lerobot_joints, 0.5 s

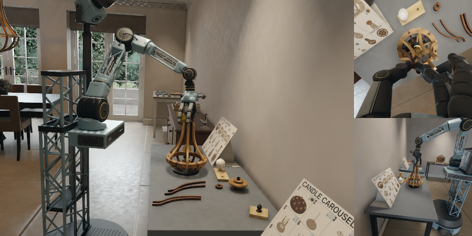R joints -81 35 -72 112 35 56 108, 596 239 332, 9 -6 -99, -41 -91 2, 3, tips 0 -14 176, 30 95 176, 0 13 178, -30 94 176. Torso joints 493. Base. Camera 655 -1475 674, -8 98 -20, 99 10 5
{"j1.pos": -80.8, "j2.pos": 35.0, "j3.pos": -72.0, "j4.pos": 111.9, "j5.pos": 34.7, "j6.pos": 56.4, "j7.pos": 108.3, "grip.pos": 2, "thumb_x.pos": 0.0, "thumb_y.pos": -14.0, "thumb_z.pos": 175.7, "index_x.pos": 30.3, "index_y.pos": 94.8, "index_z.pos": 176.2, "middle_x.pos": 0.0, "middle_y.pos": 12.5, "middle_z.pos": 178.0, "ring_x.pos": -30.3, "ring_y.pos": 94.5, "ring_z.pos": 176.1, "t1.pos": 492.6, "forward.pos": 0.0, "left.pos": 0.0, "turn_left.pos": 0.0}

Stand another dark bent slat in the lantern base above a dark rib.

{"j1.pos": -80.2, "j2.pos": 35.4, "j3.pos": -71.2, "j4.pos": 112.3, "j5.pos": 35.3, "j6.pos": 55.5, "j7.pos": 107.8, "grip.pos": 0, "thumb_x.pos": 0.0, "thumb_y.pos": -1.9, "thumb_z.pos": 170.9, "index_x.pos": 30.3, "index_y.pos": 94.7, "index_z.pos": 176.3, "middle_x.pos": 0.0, "middle_y.pos": -6.5, "middle_z.pos": 169.8, "ring_x.pos": -30.3, "ring_y.pos": 94.3, "ring_z.pos": 176.2, "t1.pos": 492.7, "forward.pos": 0.0, "left.pos": 0.0, "turn_left.pos": 0.0}
